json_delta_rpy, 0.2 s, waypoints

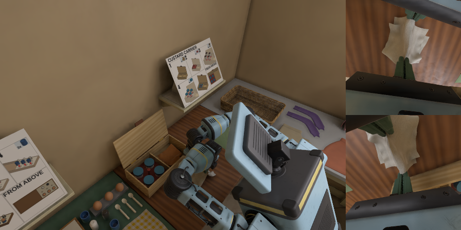R 539 -7 90, 1 -2 -100, 14 99 -1, 2. L 436 0 92, 9 -1 -100, -10 -100 0, 2. Base. Camera 82 678 1141, 51 -57 -65, -74 -67 0

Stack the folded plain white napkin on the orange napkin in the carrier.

{"right": {"position": {"x": 0.0, "y": 0.0, "z": 5.0}, "rotation": {"roll": 0.1, "pitch": 0.0, "yaw": 0.0}, "grip": 0.05}, "left": {"position": {"x": 0.0, "y": 0.0, "z": 5.0}, "rotation": {"roll": 0.0, "pitch": 0.0, "yaw": -0.5}, "grip": 0.00}, "base": {"forward": -0.2, "left": -0.1, "turn_left": 0.0}}
